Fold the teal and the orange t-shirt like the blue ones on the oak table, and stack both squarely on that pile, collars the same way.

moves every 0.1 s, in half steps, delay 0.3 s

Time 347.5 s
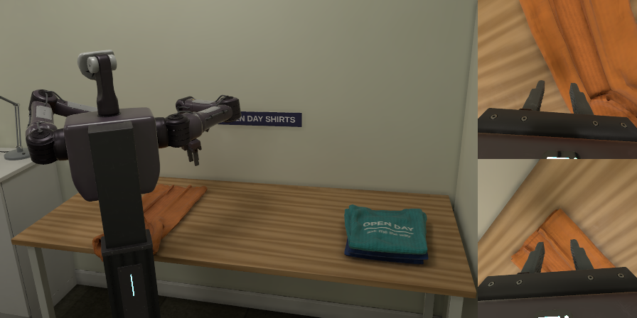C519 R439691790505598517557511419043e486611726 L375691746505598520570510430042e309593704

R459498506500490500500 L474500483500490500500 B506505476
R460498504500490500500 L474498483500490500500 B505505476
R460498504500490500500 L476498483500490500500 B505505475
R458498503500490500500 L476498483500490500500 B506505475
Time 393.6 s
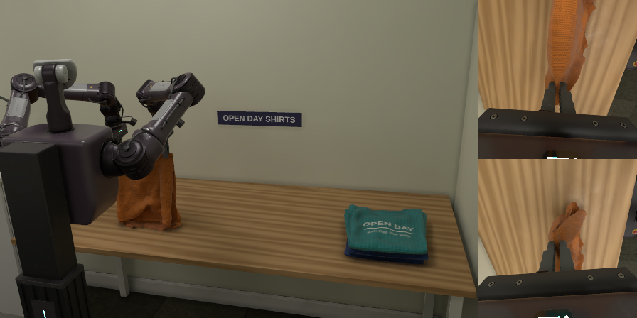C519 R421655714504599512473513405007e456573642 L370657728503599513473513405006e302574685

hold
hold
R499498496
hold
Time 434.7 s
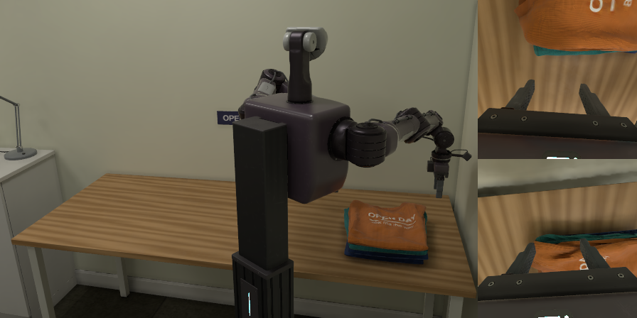C519 R681690671500600500473500404075e630604614 L590690694500600500473500404075e527585715

R496540493e498546501 L499540498e504544499
R494540492e498548501 L499540498e504544499
R496540493e498548501 L499542498e504546499
R496542493e498548501 L499542498e504546499
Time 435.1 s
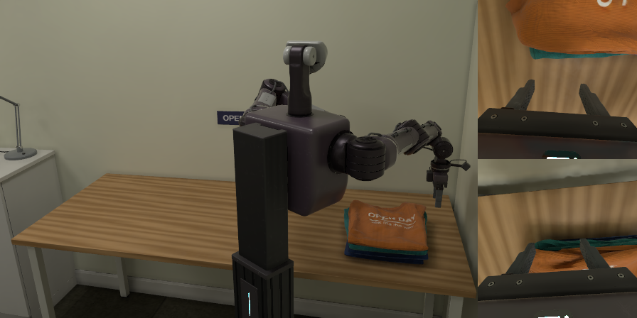C519 R681700671500600500473500404075e630614614 L590700694500600500473500404075e527594715

R496542493e497548503 L501540498e504546499
R496536493e498544501 L501536498e504542499
R496526493e499538502 L499528498e502536499
R496514493e499526502 L499516498e502524499
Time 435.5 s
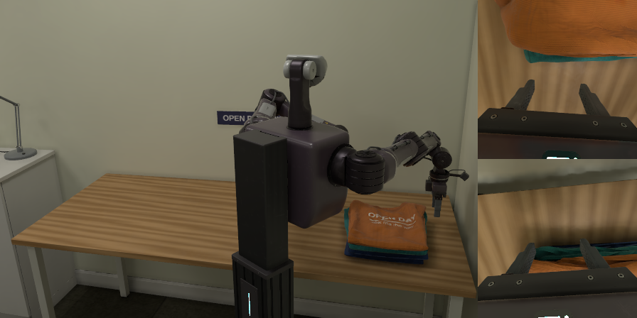C519 R681709671500600500473500404075e630623614 L590709694500600500473500404075e527604715

L499504498
hold
hold
hold
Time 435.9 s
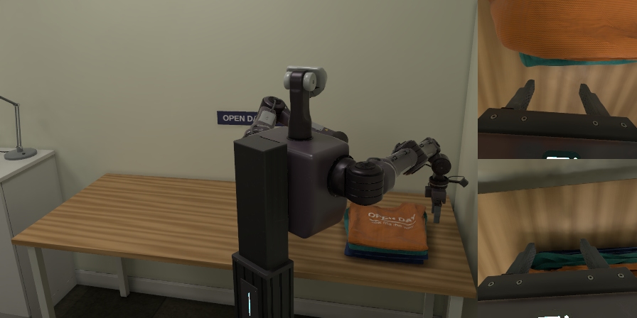C519 R681714671500600500473500404075e630630614 L590715694500600500473500404075e527612715

hold
R493512488 L499512498500498500500
R493526481 L499524496
R494536484500498500500 L501534496
R496540491 L503540497
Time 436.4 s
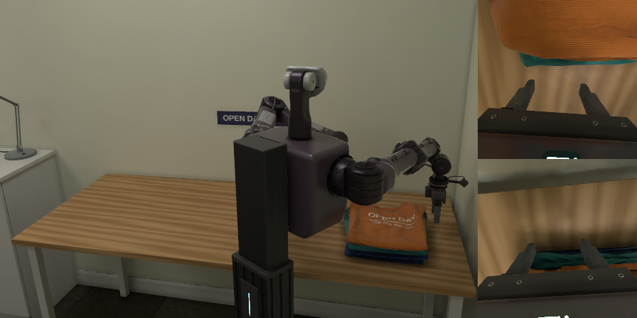C519 R681715671500600500473500404075e631631613 L590715694500600500473500404075e527612715

R493542494 L501542496
R491538495 L503540497
R489530495 L507530496
R486520496 L512520495
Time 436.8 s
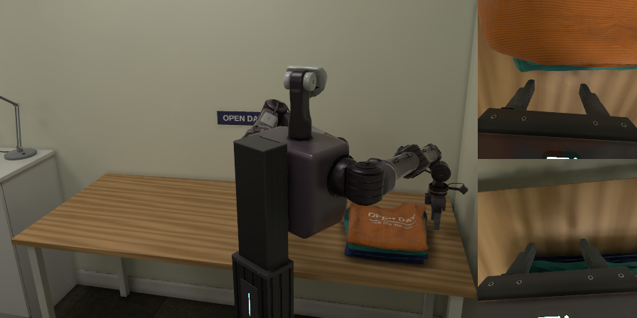C519 R680722669500600499474499403075e631634613 L590722693500600500474500404075e529616715

R482510497 L514510493
R480500497 L516502494
R482492497 L515492492
R482488497e503492495 L515486492
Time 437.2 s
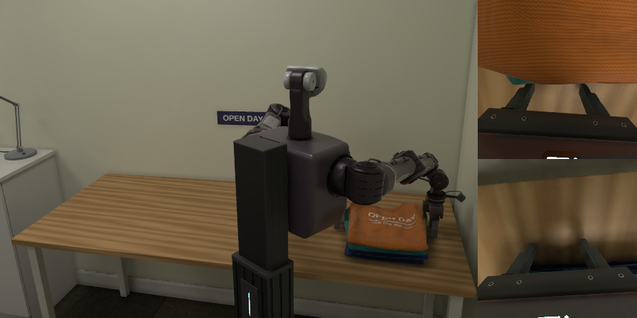C519 R679729670500600499474499403075e629639614 L592729693500600500474500404075e533620715

R483486495e506492493 L516484494
R483486493e506494493 L514484493
R485486496e506492493 L514484493
R485484496e506490493 L514484495
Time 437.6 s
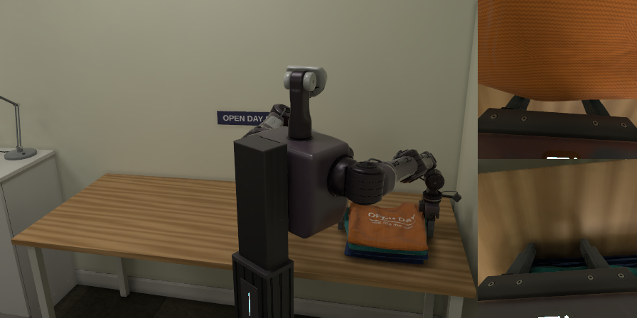C519 R675729671500600500474500403075e631637613 L595728692500600500474500404075e536619714

R483484495e503494497 L512484495
R482484497e501496498 L512484493
R482486499e500496500 L514486493
R479486501501500502500e500496500 L518486494e519492493
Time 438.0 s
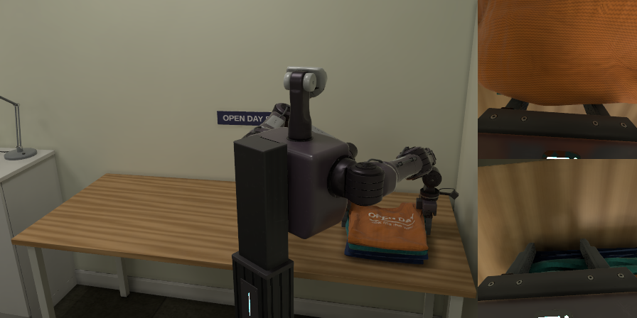C519 R673726671500600500474500403075e634634610 L599725691500600500474500404075e538618713

R479490501 L516488494
R482496499 L512494493
hold
hold
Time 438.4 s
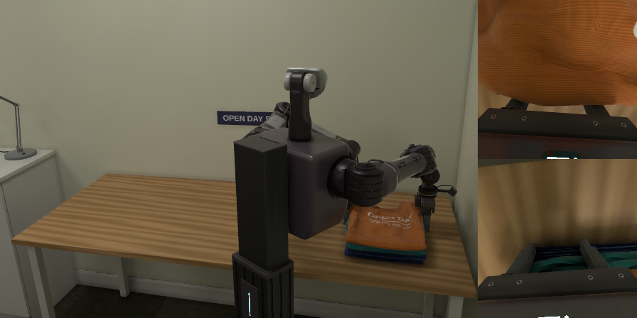C519 R672723671502600500473500404075e636631608 L600722691498600501475500403075e540617711

R495506497 L499502498
R502504494 L490500499
R513500491 L476498504
R520494489 L467496508
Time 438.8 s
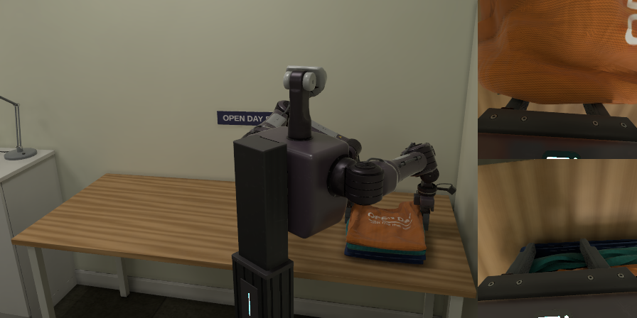C519 R671722671501600500473500404075e636631608 L601722690499600500473500404075e540616711

R522484487 L465488507
R520476487 L467480508
R516470486 L469472506
R509466488 L476468504
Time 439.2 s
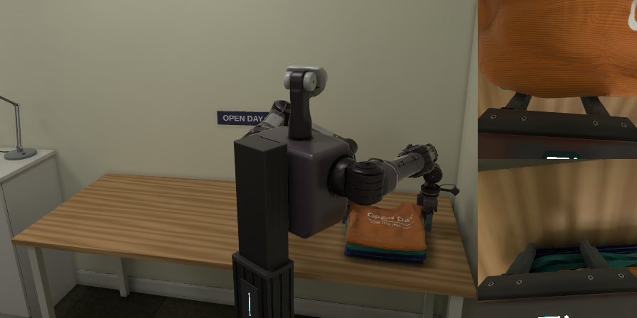C519 R674722671500600500474500404075e634632610 L597721691500600500474500404075e536615713

R505466489e504480499 L485468502
R502470492 L490472499
R498482491 L494484498
L499494498
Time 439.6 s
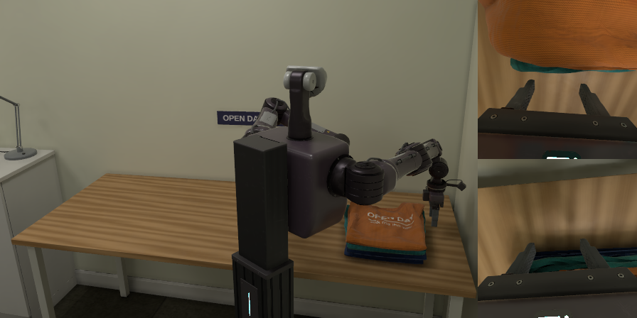C519 R679716670500600500474500404075e633630611 L591716693500600500474500404075e528613715

hold
hold
hold
L501500498499500496500
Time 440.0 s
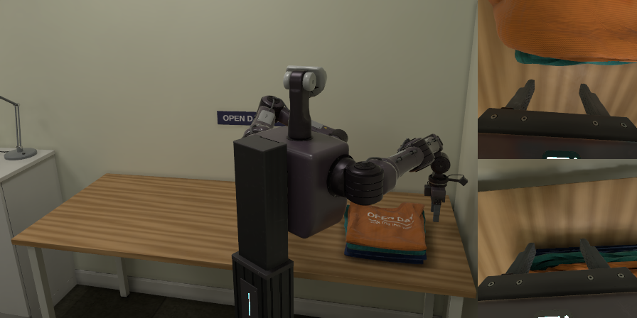C519 R679712669500600500474500404075e634627610 L590712694500600500474500404075e526611715

L501500498498500491500
L500502500496500484500
L500504500495500480497
L500504500494500478500
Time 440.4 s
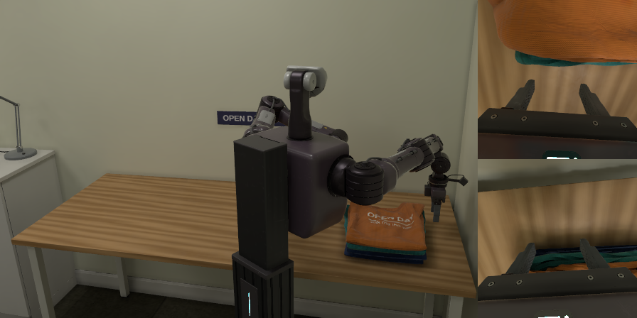C519 R679712669500600500474500404075e634627610 L590712694501600500474500404075e525611715

L500504500494500476500
L500504500494500476500
L502504499492500475500
L502504499492500475500
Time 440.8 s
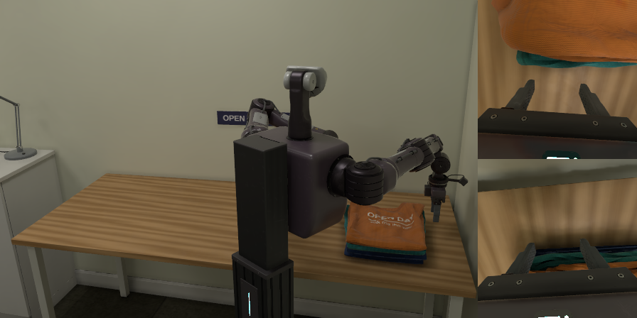C519 R679712669500600500474500404075e634627610 L590713694515599496474500404075e515614717

L502504501493500473500
L501504498493500473500
L501504498492500475500e442532491
L502506499494500476497
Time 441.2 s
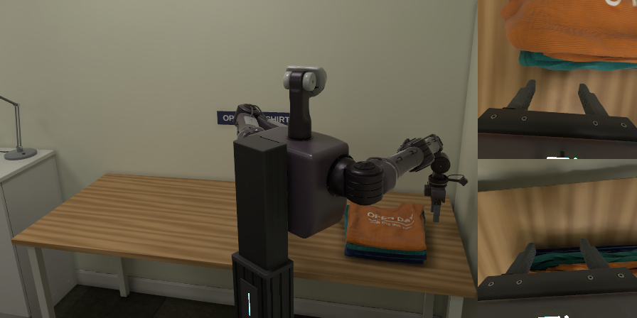C519 R679712669500600500474500404075e634627610 L591715694534594491474500404072e501619718

L502508499495500474500
L503508497493500473500
L505506497492500475500
L504506499492500475500
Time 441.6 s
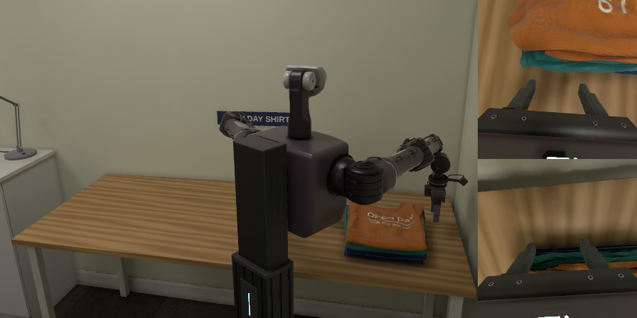C519 R679712669500600500474500404075e634627610 L591716695551585486474500404072e488626715

L502506499493500473500
L502506499494500476500
L502504499495500480500e493514496
L501504498496500484500
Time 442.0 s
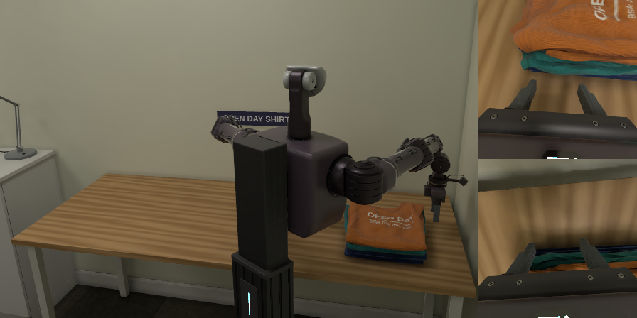C519 R679712669500600500474500404075e634627610 L592718695567572481474500404069e480629712

R498498493 L501502498497500489500
L501500498500500494500
hold
hold
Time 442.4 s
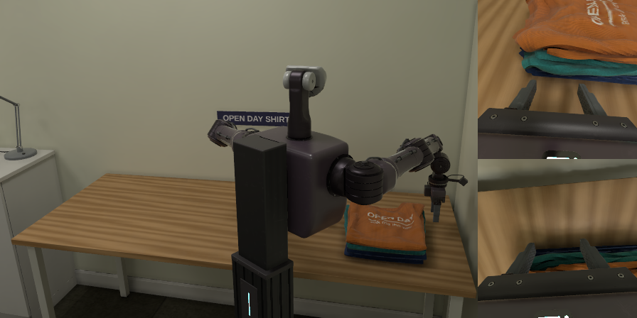C519 R679712669500600500474500404075e634627610 L592719695577560479473500404069e477632711

hold
L502494494495500486500
L505490491493500473500
L503492488491500471500
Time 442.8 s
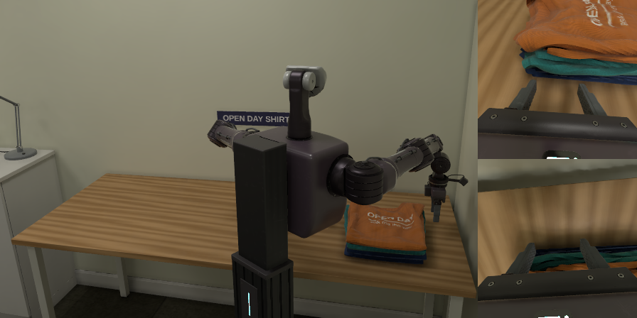C519 R679712669500600500474500404075e634627610 L593720695579558479474501404069e477633711

L506492487492500475500e510526501
L511496489496500484500
L517498490
L519496491
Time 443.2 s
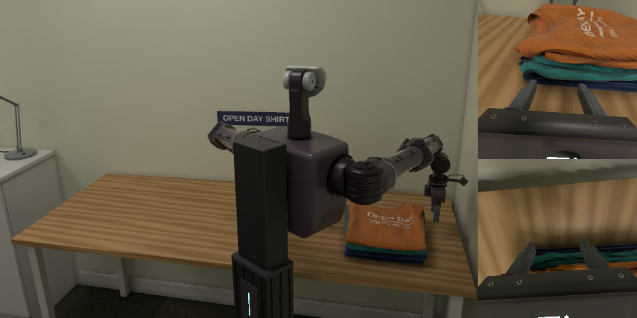C519 R679712669500600500474500404075e634627610 L593718693588542476473500404069e478635711

L519498493
L519498493
L519500493
L519500493
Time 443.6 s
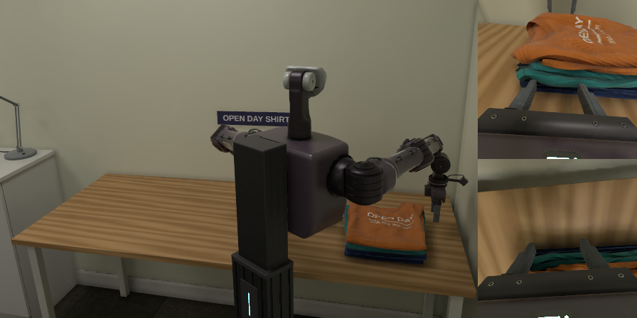C519 R679712669500600500474500404075e634627610 L597718692589537475473500404069e480638712

L519500493
L519500493
L517500492
L516500494
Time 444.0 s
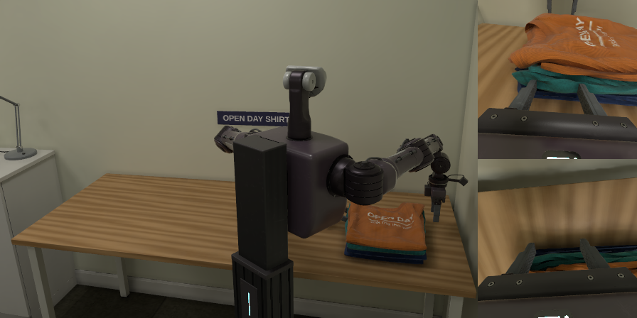C519 R679712669500600500474500404075e634627610 L601718691589537475473500404069e484639713

L516500494
L514502493
L512502495
L510502494
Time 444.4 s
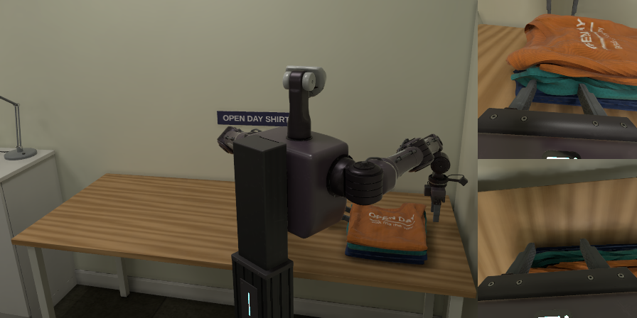C519 R679712669500600500474500404075e634627610 L605718690589537475473500404069e487641714

L508502494
hold
hold
L497502497
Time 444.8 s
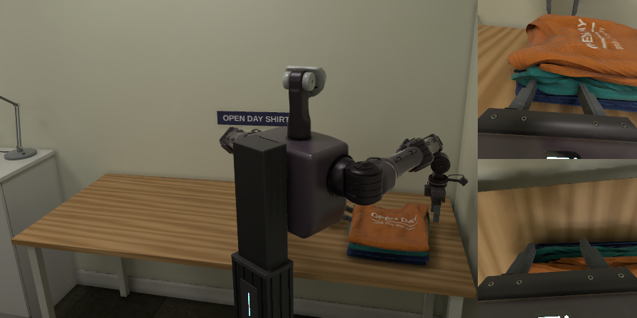C519 R679712669500600500474500404075e634627610 L607718689589537475473500404069e489641714

L492500498
L487500501
L483498502
L477496502
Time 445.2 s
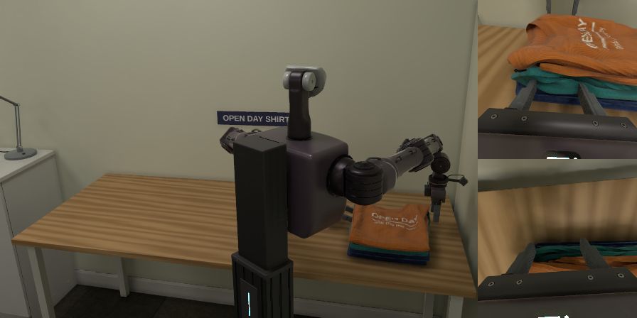C519 R679712669500600500474500404075e634627610 L607719689589537475473500404069e489641714

L474496505
L471496507
L469496506
L467496506
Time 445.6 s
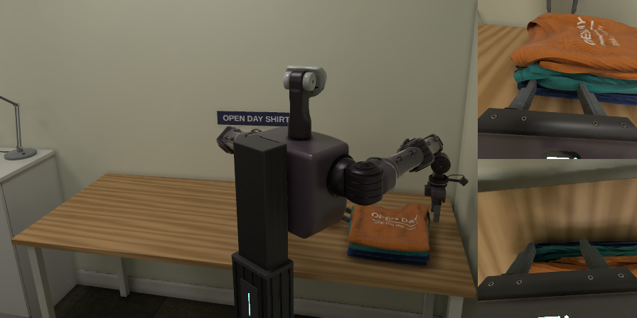C519 R679712669500600500474500404075e634627610 L602719690589537475473500404069e485640713

L467496506
L469492506
L472488505501500502500
L478480504503500511500
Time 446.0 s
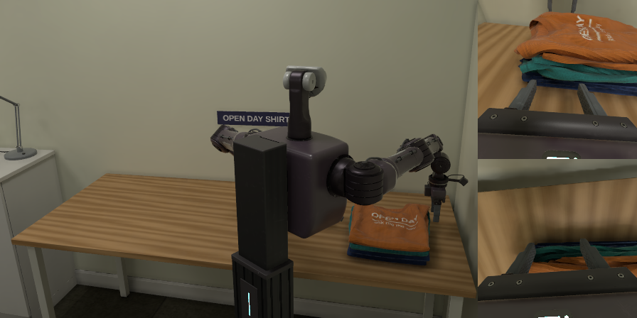C519 R679712669500600500474500404075e634627610 L596718692589537475474500404069e480638712

L482472504506500522500
L487468501507500527500
L492464498509500529500
L497462497508500531500
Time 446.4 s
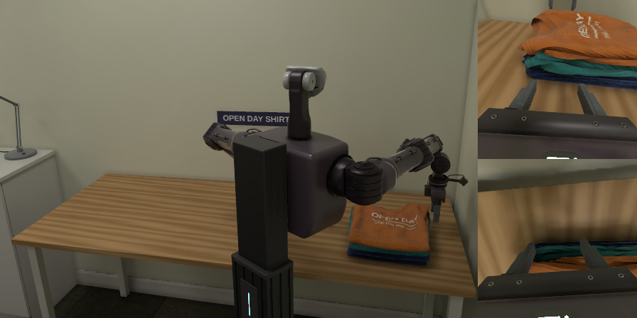C519 R679712669500600500474500404075e634627610 L590715694587543476474500404069e473635709

L499462498508500531500
L501466498509500529500
L501470498509502527500
L501476496506502522500
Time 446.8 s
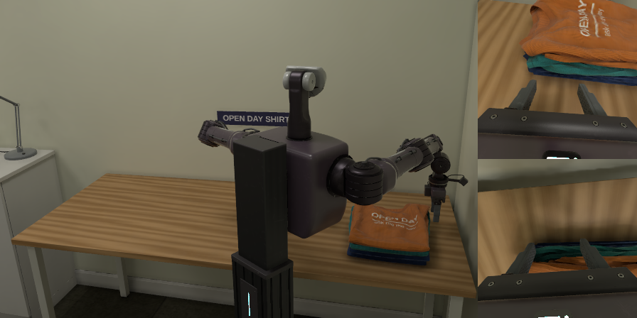C519 R679712669500600500474500404075e634627610 L589707694575563480474500403069e468631706

L501482496506500518500
L501490498503500511500
L501496498501500504500
hold
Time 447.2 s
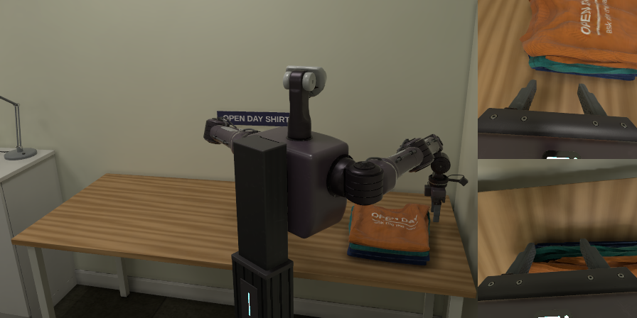C519 R679712669500600500474500404075e634627610 L589701694562577483473500404069e472629709

hold
R496488491500500500504 L500490494501500498504
R494478490502500501512 L501482490501500498511
R493464488502500499500 L500472485501500498500
